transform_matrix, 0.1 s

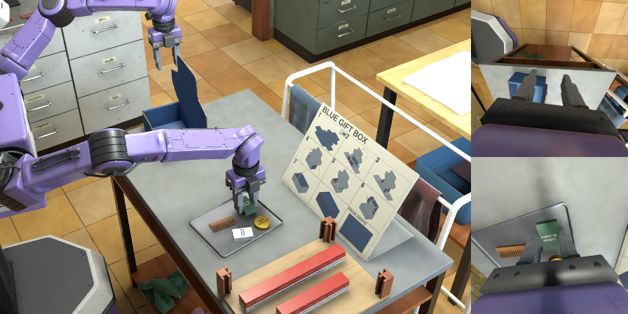R 631 -358 17, 0 0 -100, 99 16 0, 36. L 581 193 164, -1 -2 -100, 100 7 -1, 49. Base. Camera 204 -1449 1140, 27 73 -63, 93 -35 -1
right matrix: -0.162 0.987 -0.002 0.631 0.987 0.162 0.001 -0.358 0.001 -0.002 -1.000 0.017; gripper: 0.036
left matrix: -0.069 0.998 -0.006 0.581 0.997 0.069 -0.018 0.193 -0.018 -0.007 -1.000 0.164; gripper: 0.049
base: 0.000 0.000 0.000

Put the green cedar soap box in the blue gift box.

right matrix: -0.188 0.982 -0.002 0.628 0.982 0.188 0.001 -0.353 0.001 -0.002 -1.000 0.049; gripper: 0.033
